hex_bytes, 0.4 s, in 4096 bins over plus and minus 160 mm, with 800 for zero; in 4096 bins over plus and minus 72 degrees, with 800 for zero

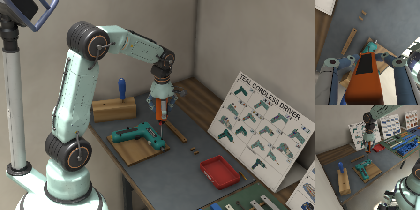R 20 1078 1413, 2 100 2, -83 3 -56, 42, tips 0 -30 145, 25 12 145, -23 16 144. Base. Camera 1263, 0 59 80, 100 0 0

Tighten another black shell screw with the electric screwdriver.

801804846800800800CFD800800800800800800800800800800800800
